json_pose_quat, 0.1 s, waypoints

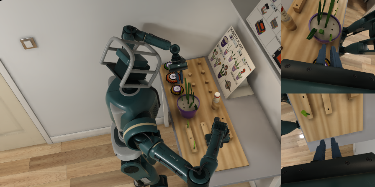R 406 -212 204, 1 11 -99, 100 -1 1, 17. L 341 285 183, 0 -67 -74, -100 -5 5, 13. Base. Camera 49 -960 1609, 2 65 -76, 98 -15 -10
{"right": {"position": [0.406, -0.212, 0.204], "rotation": [0.036, -0.709, -0.703, -0.044], "gripper": 0.017}, "left": {"position": [0.341, 0.285, 0.183], "rotation": [0.265, 0.683, -0.635, 0.247], "gripper": 0.013}, "base": [0.000, 0.000, 0.000]}

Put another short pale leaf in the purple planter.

{"right": {"position": [0.370, -0.116, 0.184], "rotation": [0.120, -0.700, -0.693, -0.125]}, "left": {"position": [0.347, 0.324, 0.183], "rotation": [0.211, 0.782, -0.554, 0.190]}}
